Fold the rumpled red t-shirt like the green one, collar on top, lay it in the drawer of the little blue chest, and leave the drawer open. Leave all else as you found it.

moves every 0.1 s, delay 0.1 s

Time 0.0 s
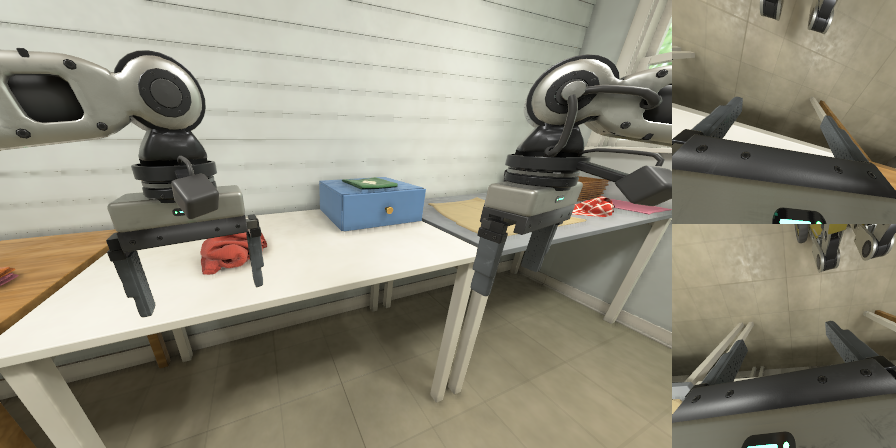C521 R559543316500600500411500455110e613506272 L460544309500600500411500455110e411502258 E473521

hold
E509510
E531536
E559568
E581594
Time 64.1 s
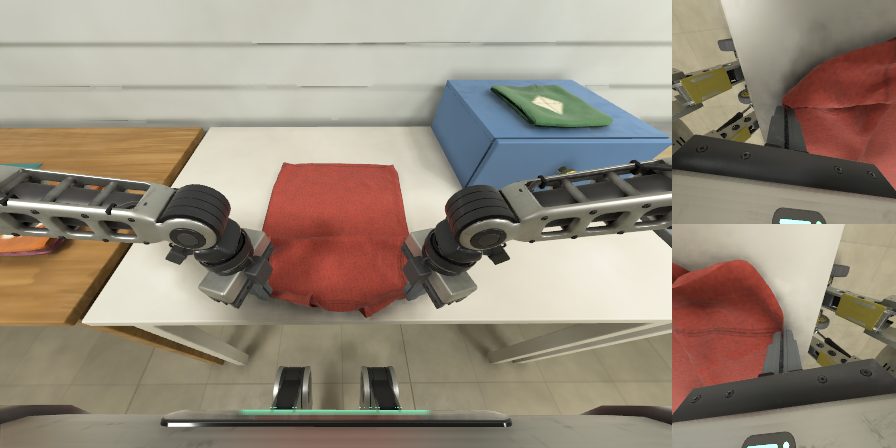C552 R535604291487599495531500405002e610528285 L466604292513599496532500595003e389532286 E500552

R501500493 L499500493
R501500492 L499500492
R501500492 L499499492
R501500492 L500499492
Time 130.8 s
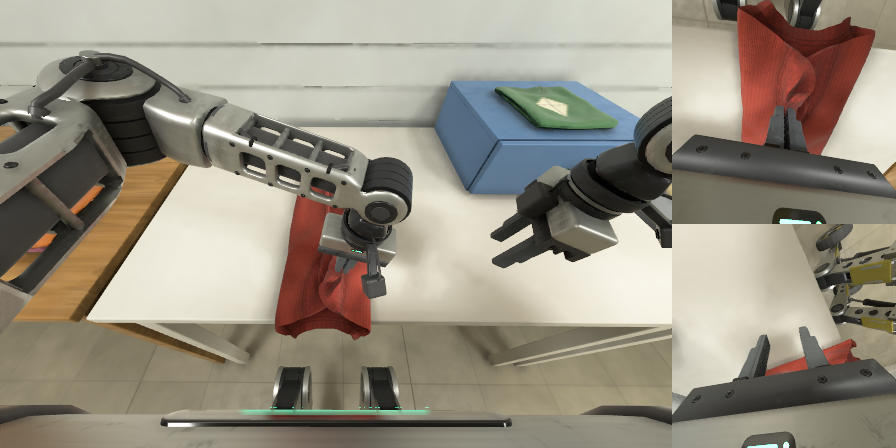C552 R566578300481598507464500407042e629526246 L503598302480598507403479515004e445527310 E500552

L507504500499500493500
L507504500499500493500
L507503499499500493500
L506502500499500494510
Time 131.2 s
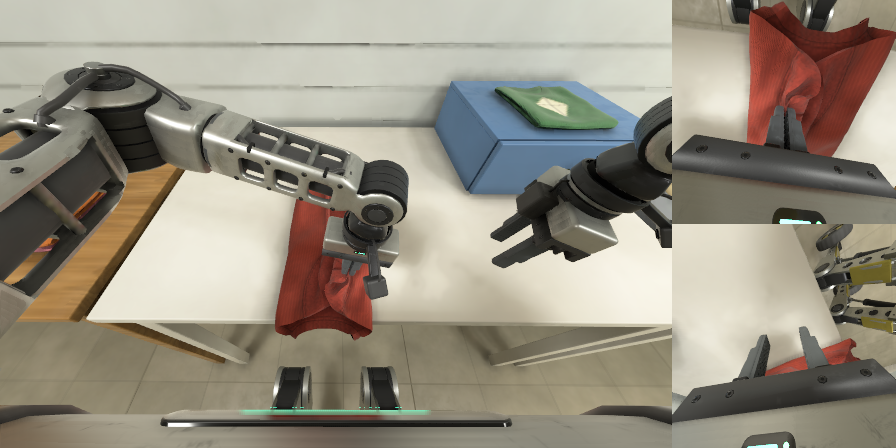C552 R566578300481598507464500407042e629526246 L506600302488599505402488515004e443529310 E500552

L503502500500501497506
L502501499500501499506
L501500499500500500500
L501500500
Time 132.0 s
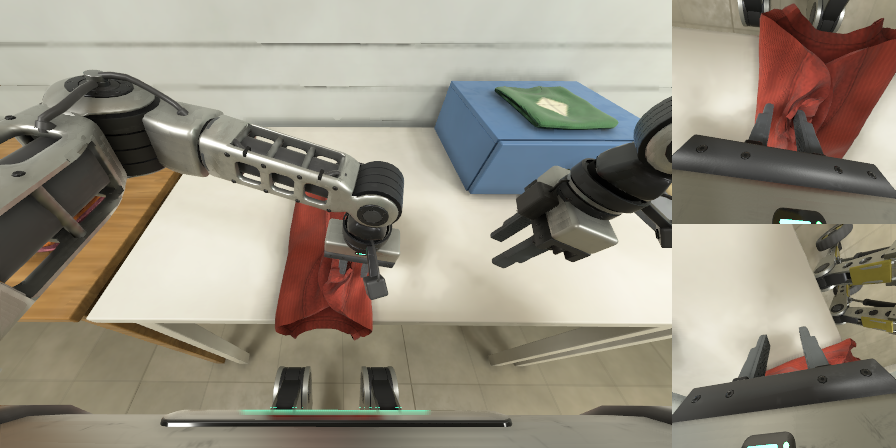C552 R566578300481598507464500407042e629526246 L508600302494600505401493515030e442530310 E500552

L499496500
L498492500500500500503
L498489500
L498488500e498491501
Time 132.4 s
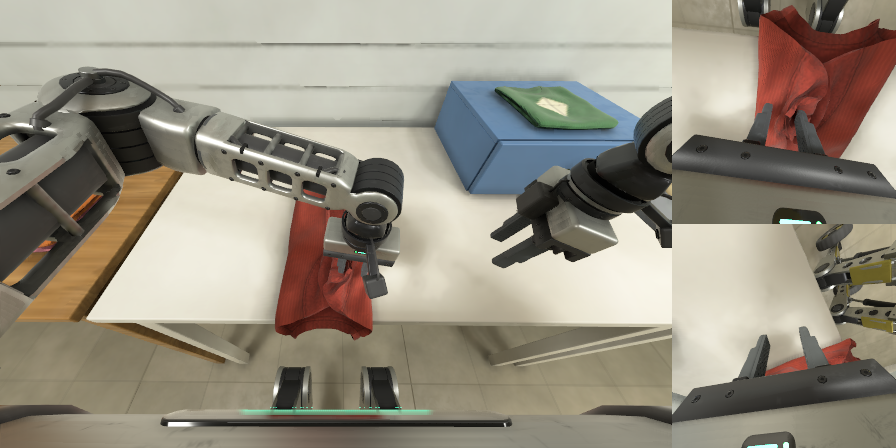C552 R566578300481598507464500407042e629526246 L508599302494600505401493515033e441529310 E500552

L498488501e497491500
L498490500e497494500
Re500499500 L498495500e499496500
hold
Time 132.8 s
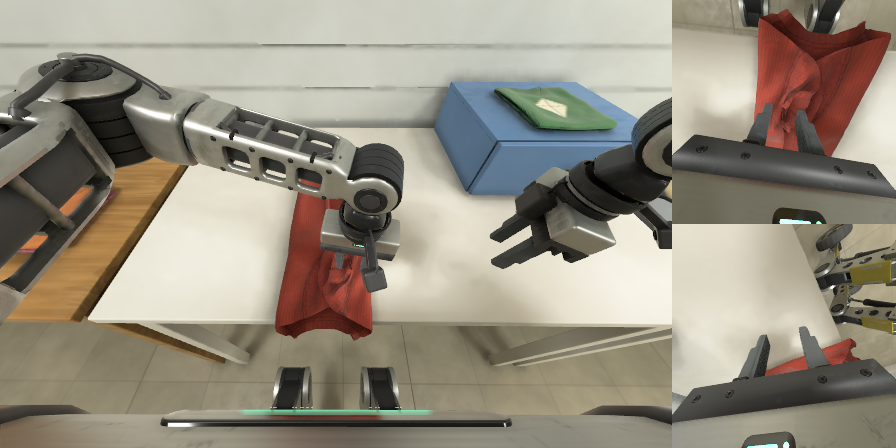C552 R566579300481598507464500407042e629526246 L507594302494600505401493515033e440527310 E500552

hold
hold
L500502500499501500500
L501504500499502500497
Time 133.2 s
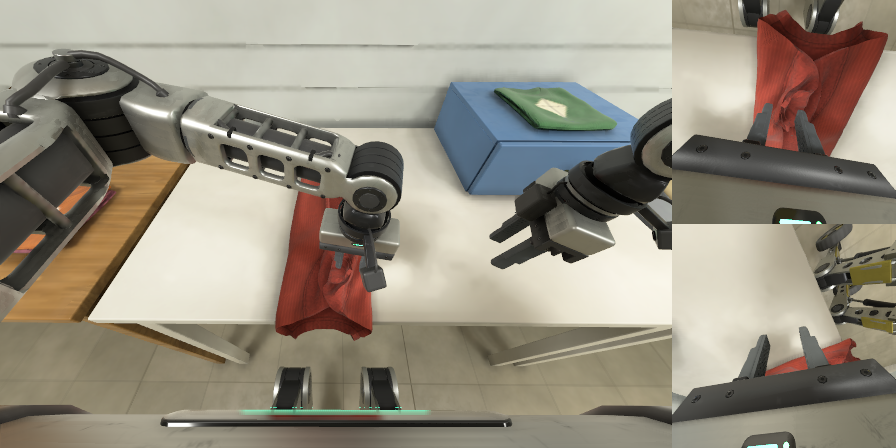C552 R566579300481598507464500407042e629526246 L507594302494600505401493516033e440526310 E500552

L501505499499502499500
L500506499499502499500
L500507499498503499500
L500507499498503499496
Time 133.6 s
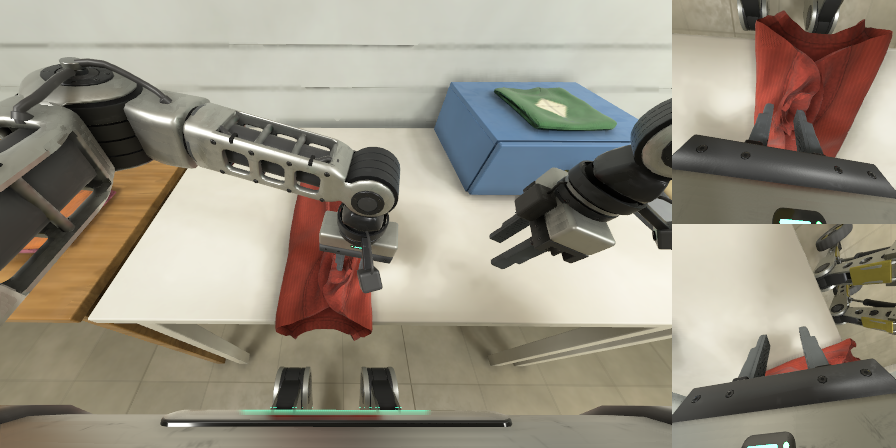C552 R566579300481598507464500407042e629526246 L507597302495600503402494519030e439528310 E500552

L500506499499502499500
L500504499499502499500
L500502499
hold
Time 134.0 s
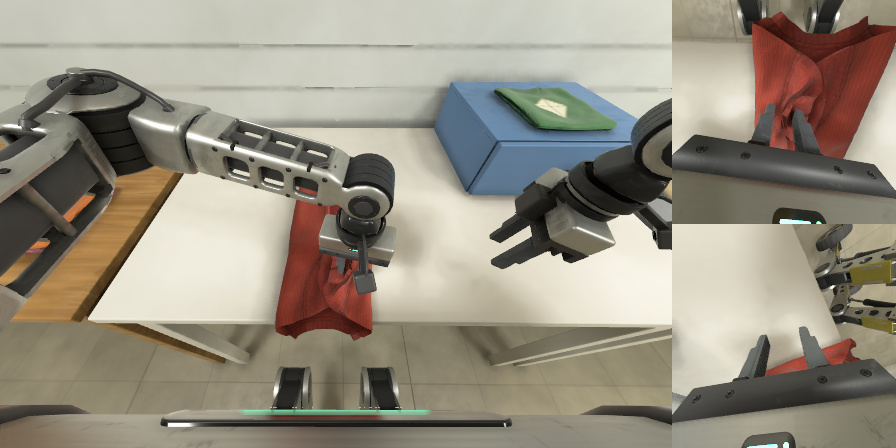C552 R566579300481598507464500407042e629526246 L507599301496600501403496523026e439530310 E500552

hold
L500500500500500500496
L499500500500500500492
L498500501
L498500501500500500495
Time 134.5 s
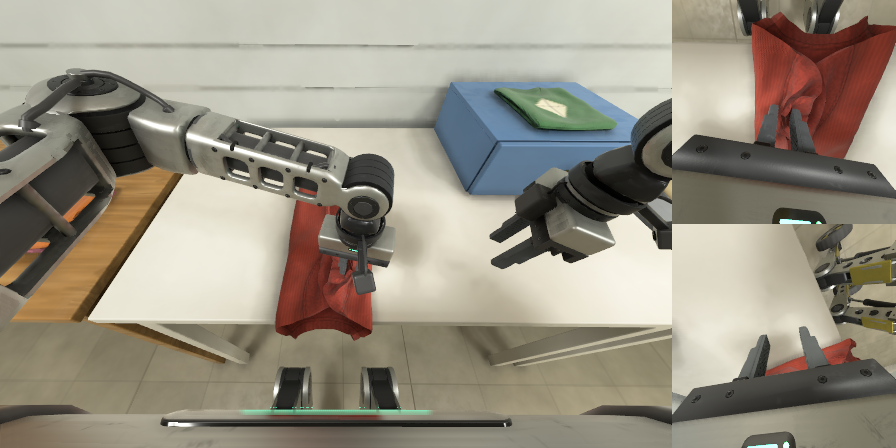C552 R566579300481598507464500407042e629526246 L507599301496600501403496523018e438530310 E500552

L498500500
L498500500500500500497
L498500501
L498500501500500500497
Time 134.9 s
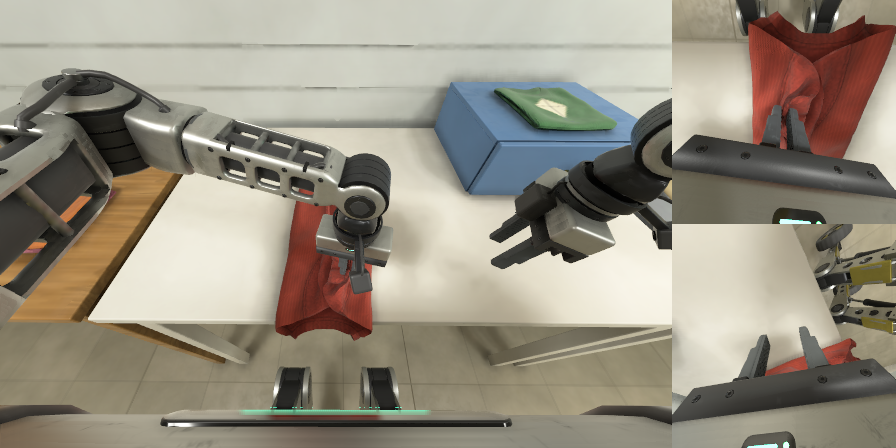C552 R566579300481598507464500407042e629526246 L506599301496600501403496523010e437530310 E500552

L498500500
L498500500500500500495
L498500500
L498500501
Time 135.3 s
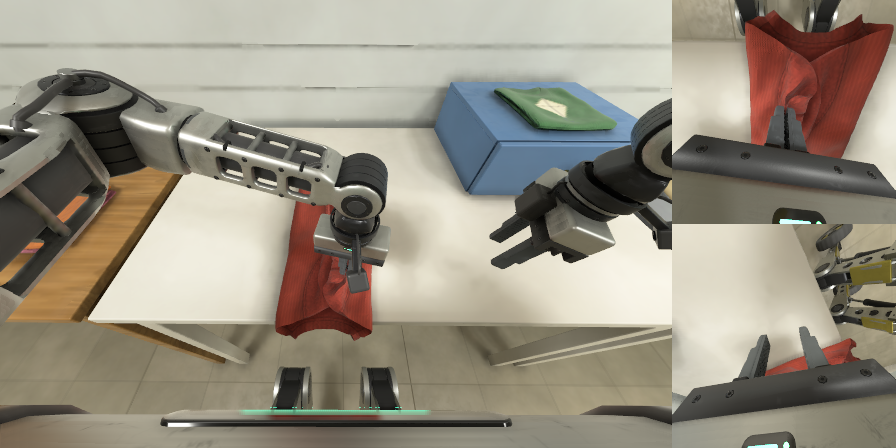C552 R566579300481598507464500407042e629526246 L505599301496600501403496523003e437530310 E500552

hold
hold
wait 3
L498498500
L497496500
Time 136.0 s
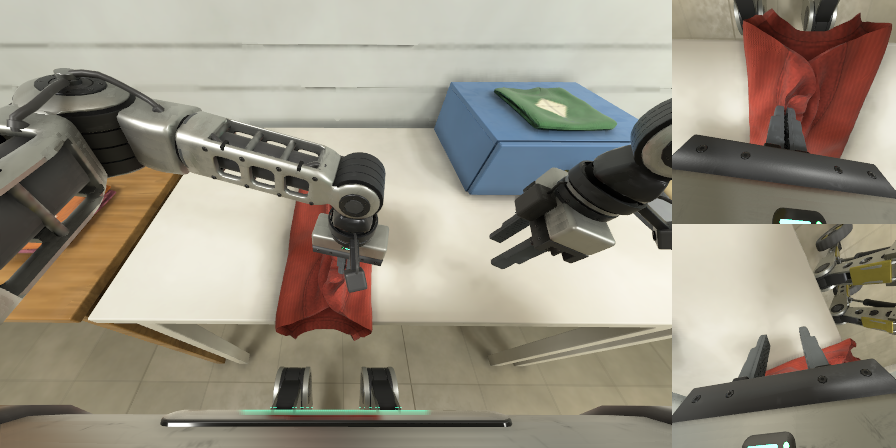C552 R566579300481598507464500407042e629526246 L504599302496600501403496523003e436530309 E500552

L495495500
L495494500
L494493500
L494493501
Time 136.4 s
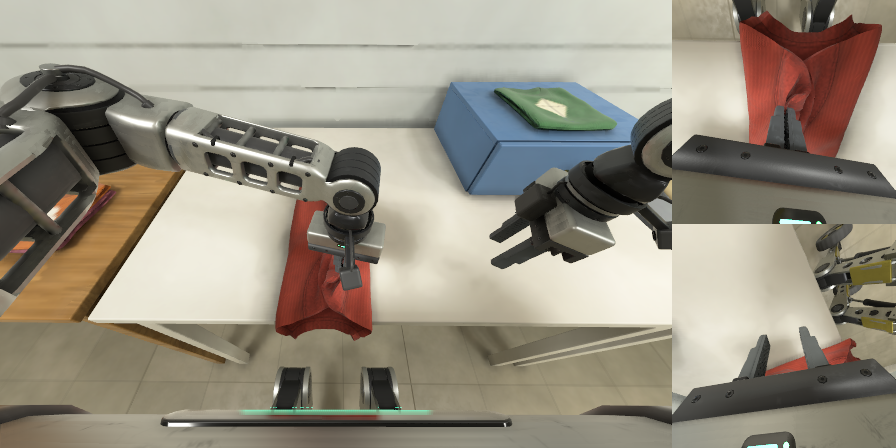C552 R566579300481598507464500407042e629526246 L503597302497600501403497523003e434529309 E500552

L495494501
L496496500
L498498500
hold
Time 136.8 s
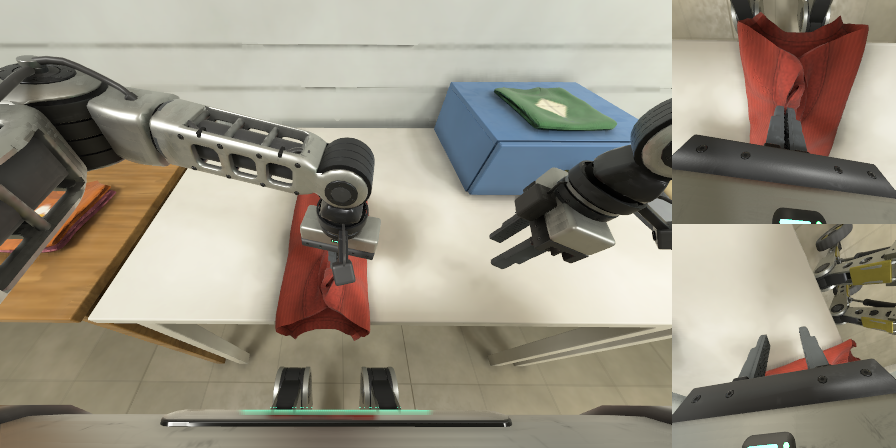C552 R566579300481598507464500407042e629526246 L500594302497600501403496523003e432527309 E500552

hold
hold
L502498500
L505496500
L507495500
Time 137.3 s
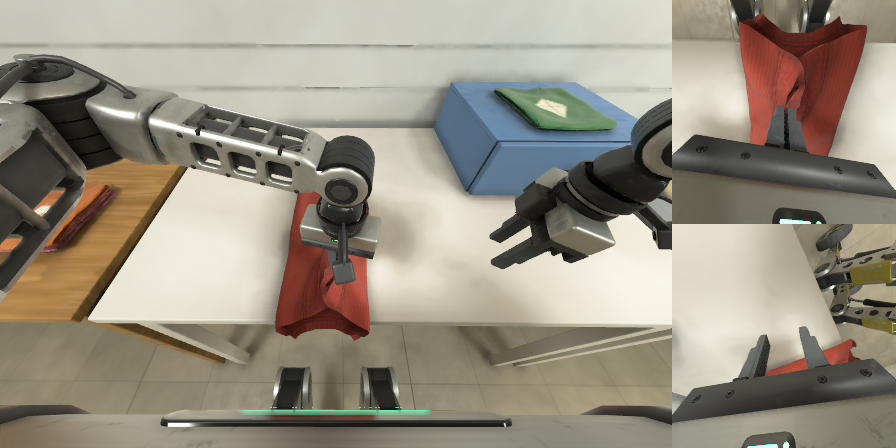C552 R566579300481598507464500407042e629526246 L501594302496600501403496523003e432527309 E500552

L508494500
L509493500
L509493501
L508493501
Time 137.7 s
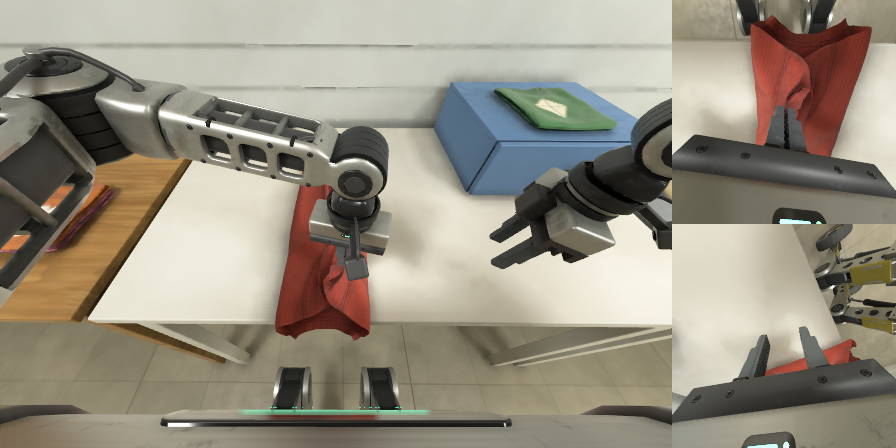C552 R566579300481598507464500407042e629526246 L504591302496600501403496523003e435526309 E500552

L507492500
L507492500
L507492500
L506493500
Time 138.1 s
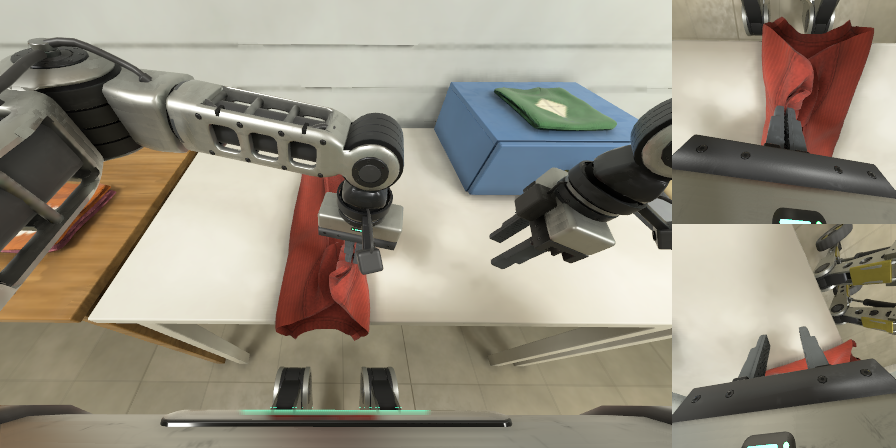C552 R566579300481598507464500407042e629526246 L508588302496600501403496523003e438524310 E500552

L504495501
L502497501
hold
hold
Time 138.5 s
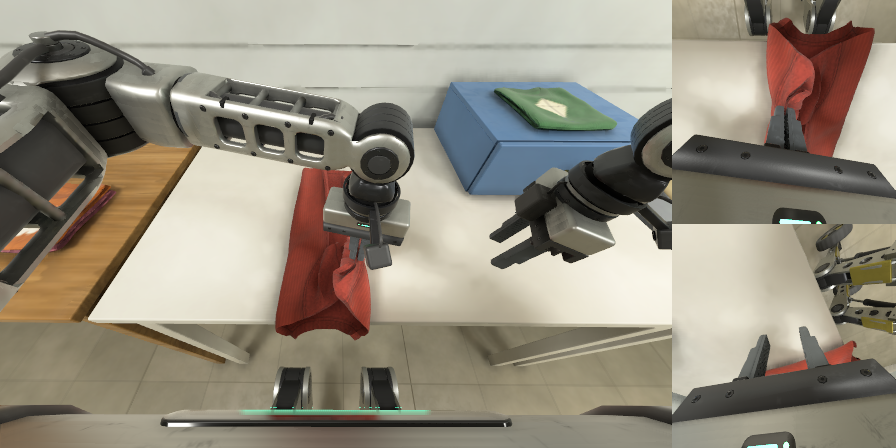C552 R566579300481598507464500407042e629526246 L509586302496600501403496523003e440523310 E500552

hold
L500504500500499502500
L500508500501498504500
L500512499501498505500
L500513499501497506500e514500500
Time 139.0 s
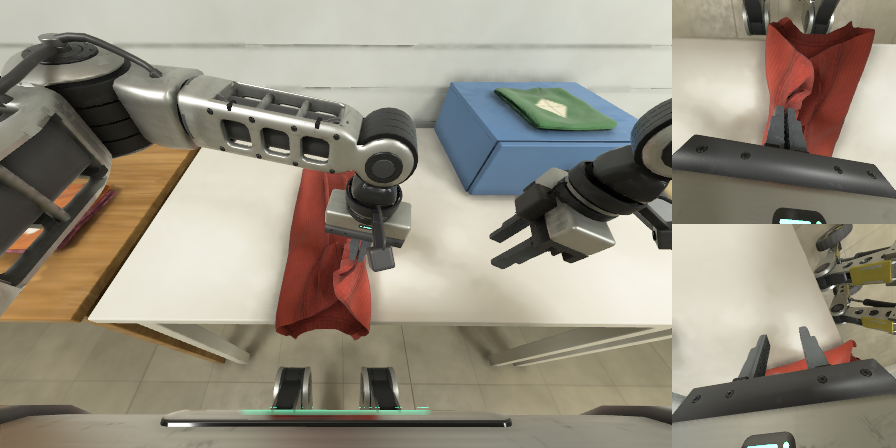C552 R566579300481598507464500407042e629526246 L509587302494600501403493521003e442524310 E500552

L500515500502497507500
L500515500502497507500
L500515500501498506500
L500515500501498505500
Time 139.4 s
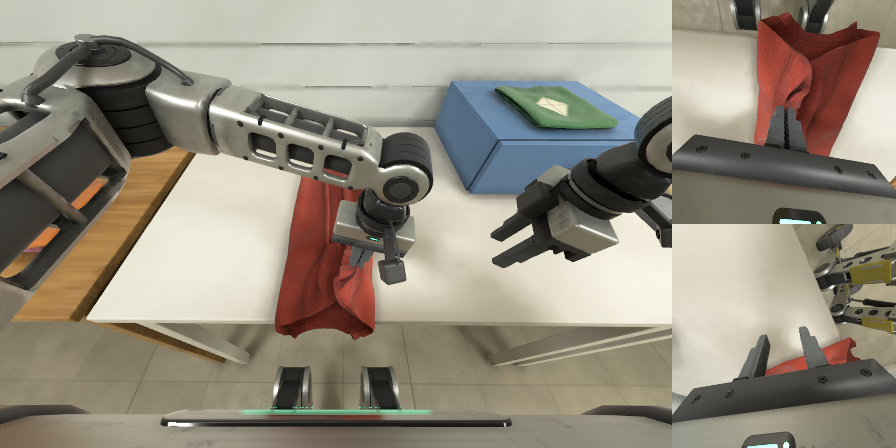C552 R566578300481598507464500407042e629526246 L509593302484599503403484517003e448524310 E500552

L500513499
L499512499
L499512500
L498512500
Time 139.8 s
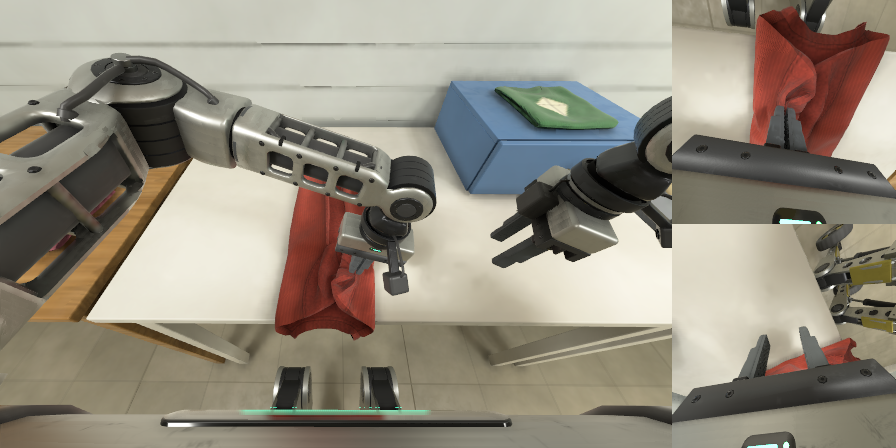C552 R566578300481598507464500407042e629526246 L509599302479598503403479515003e451527310 E500552

L498510499
L499508499500500500510
L501505500500500500505
L502503500
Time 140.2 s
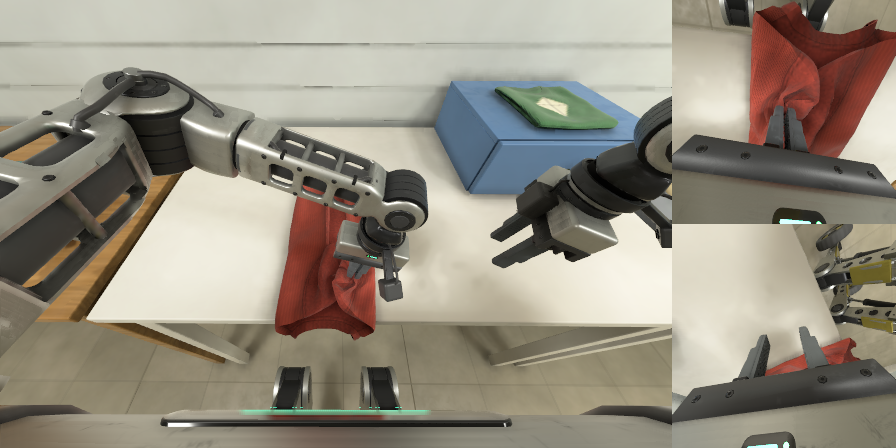C552 R566578300481598507464500407042e629526246 L508603302479598504403479515014e451530310 E500552

L503502499500500500507
L504501499500500500513
L504501499
L504501499500500500507
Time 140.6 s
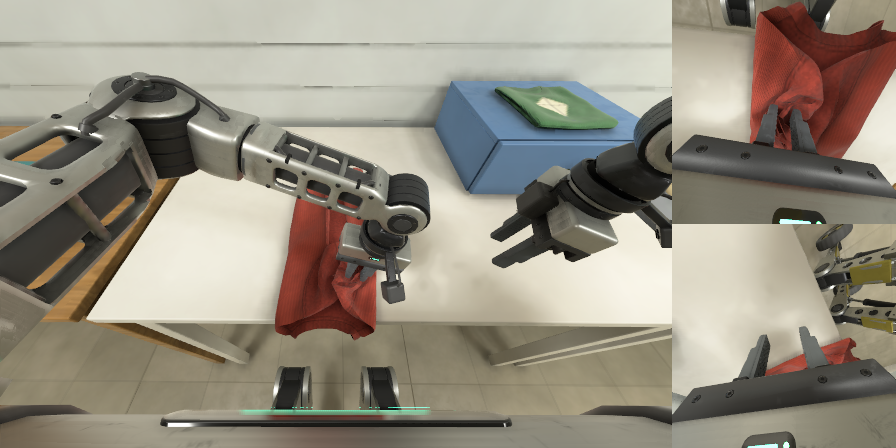C552 R566578300481598507464500407042e629526246 L510604302479598504403479515020e452530309 E500552

L504501500
L504501500500500500506
L504501499
L503500499
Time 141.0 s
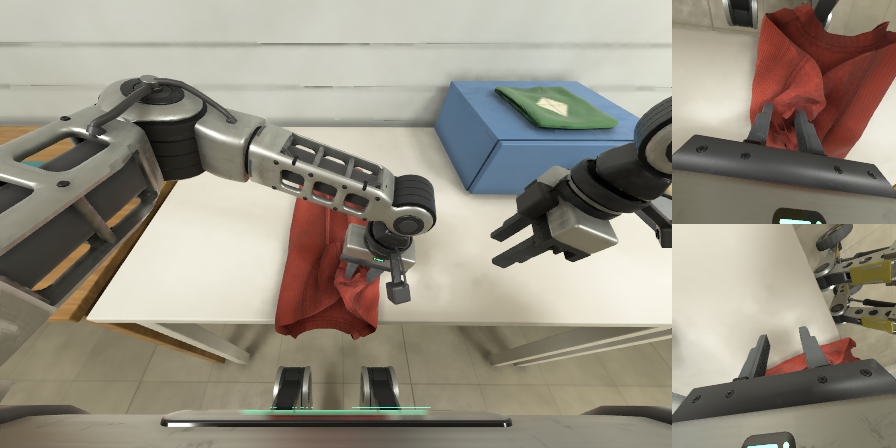C552 R566578300481598507464500407042e629526246 L511604301479598504403479515032e454531309 E500552

L500495500499501498500
L498490501499502496500
L496486501499502494500
L496483500499502493500
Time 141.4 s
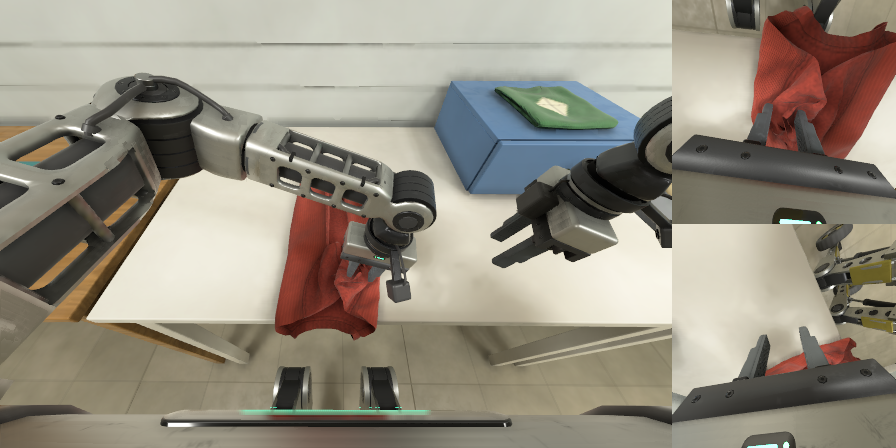C552 R566578300481598507464500407042e629526246 L512602301482598503403482517033e452530309 E500552

L496482500499503493500
L496482501499503494500e483490500
L497485501499502495500e484491500
L497488500499502496500e486495500
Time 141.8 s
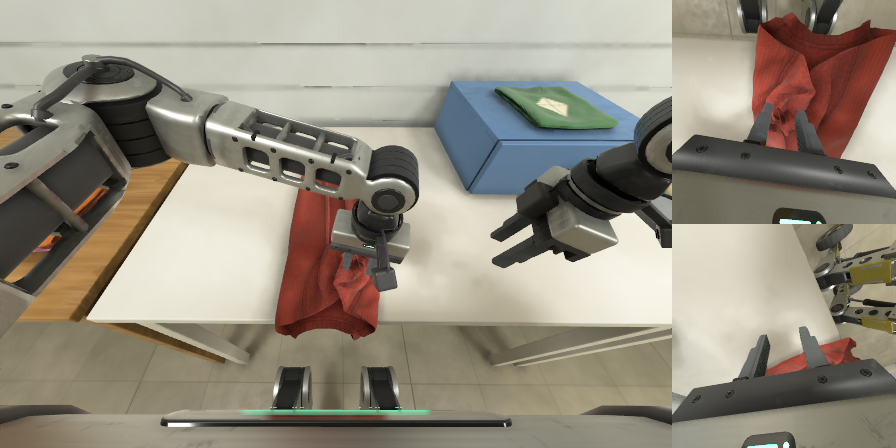C552 R566578300481598507464500407042e629526246 L510595301492600502403492521033e444527310 E500552

L498493500499501497500e492497499
Re500502499
hold
hold
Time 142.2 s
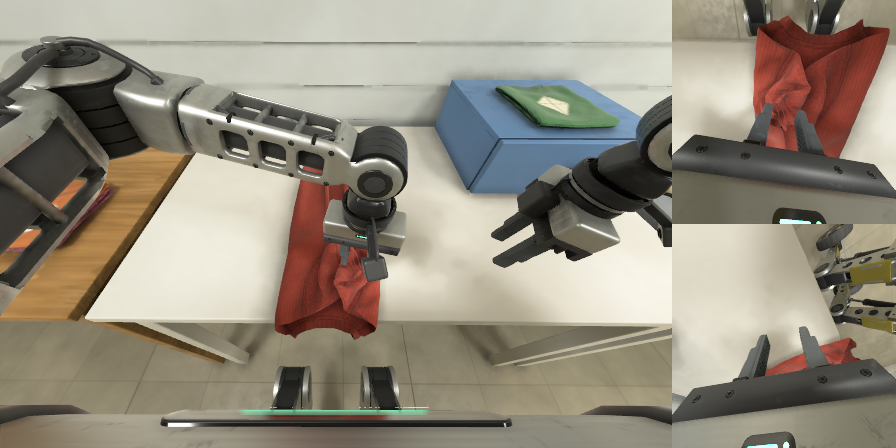C552 R566577300481598507464500407042e629526246 L509591301497600501403497522033e440524310 E500552

hold
R500500500
L500501500
L501503500500499500500
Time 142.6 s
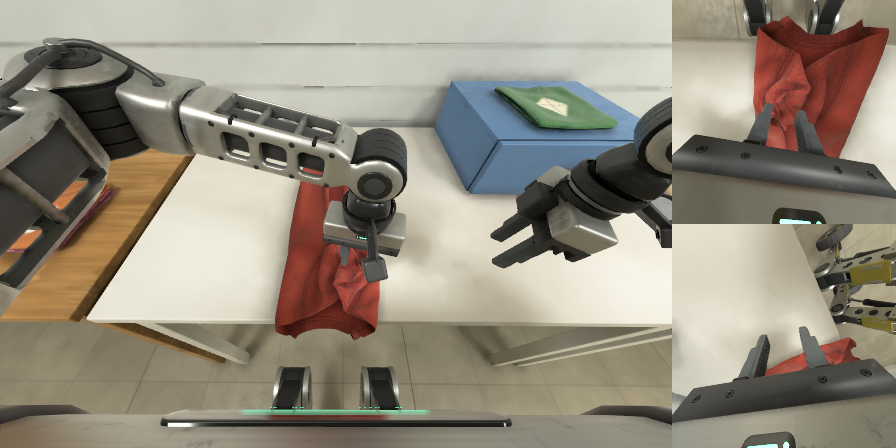C552 R566578300481598507464500407042e629526246 L509592302497600501403497522033e440524310 E500552

L502506500500498500497
L502507501500497499500
L502508501500497499500
L502509501500496499500
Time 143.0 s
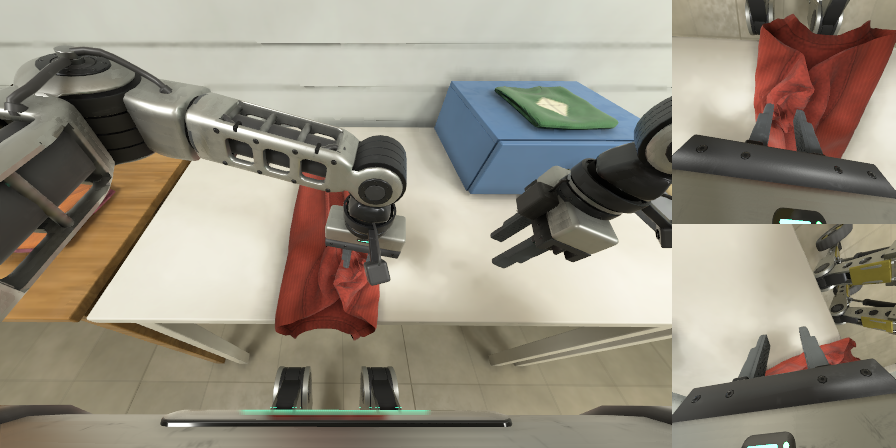C552 R566578300481598507464500407042e629526246 L510594302498600501402497519030e441526310 E500552

L503509501500496499500
L502508501500497498500
L502507500499498499497
L502506500499498499500
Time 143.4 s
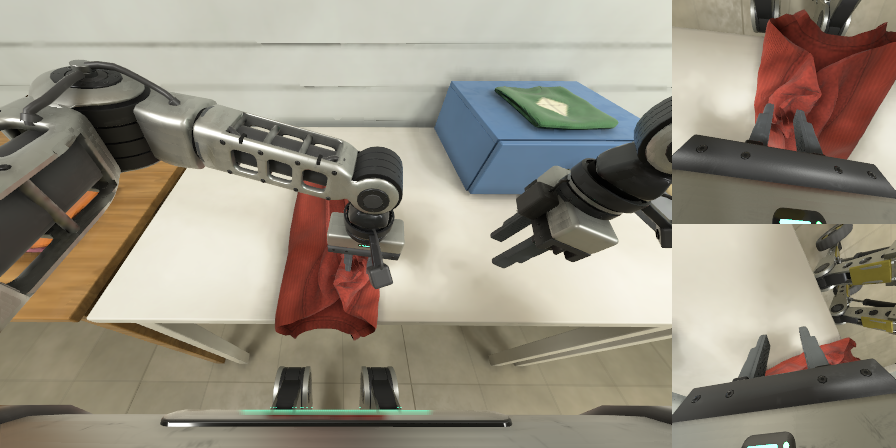C552 R566578300481598507464500407042e629526246 L511598302499600500401499514028e441528310 E500552

L502504501500498499500
L500502501
hold
hold
hold
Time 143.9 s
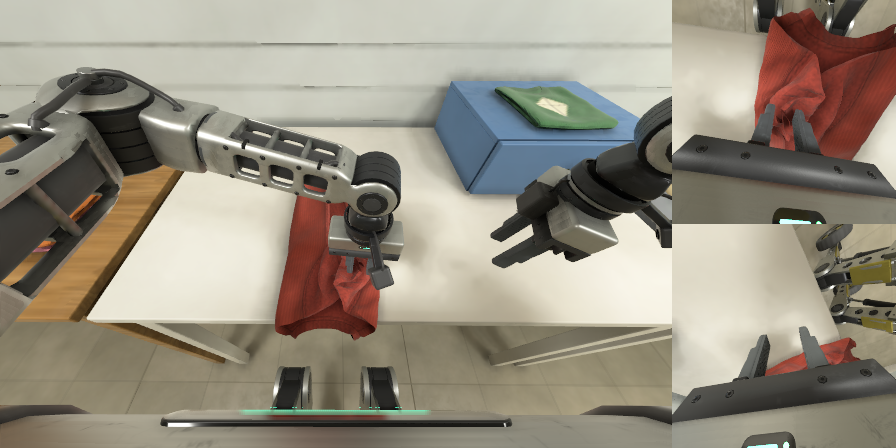C552 R566578300481598507464500407042e629526246 L511599302500600500401500512027e441530310 E500552

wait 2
L499500500500500500496
L498500500500500500492
L498500500
L498500500500500500495
L498500500
